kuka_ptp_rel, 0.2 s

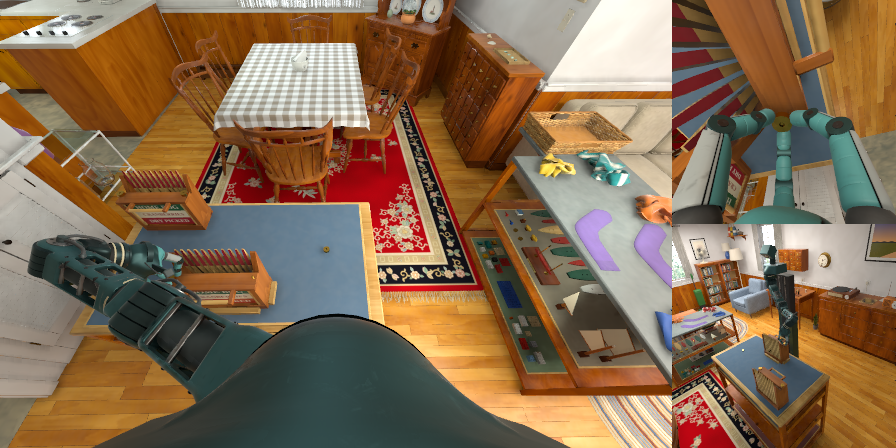R joints -67 60 35 -41 -110 -71, 369 479 1065, 6 0 -100, -64 77 -4, 20, tips 0 -21 152, 15 8 151, -14 8 152. Torso joints 806. Base. Camera 104 3 1691, 59 1 -81, 1 -100 0

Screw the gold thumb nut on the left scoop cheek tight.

PTP_REL {A1 0.12, A2 0.77, A3 -1.60, A4 0.90, A5 -0.82, A6 3.15}
GRIP(5.0)
SET_index({index_x -1.1, index_y 0.1, index_z -0.7})
SET_middle({middle_x 1.1, middle_y -0.8, middle_z -1.5})
